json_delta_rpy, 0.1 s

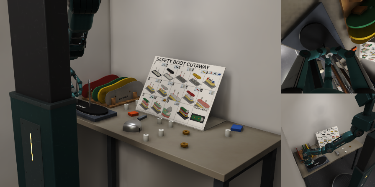R 364 413 140, 18 -46 -87, 29 -82 50, 17, tips 0 -14 151, 14 8 153, -17 10 153. Base. Camera -824 -1047 662, 73 63 -27, 65 -76 0

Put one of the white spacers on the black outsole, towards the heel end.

{"arm": {"position": {"x": 0.5, "y": -0.8, "z": -5.8}, "grip": 0.01}}
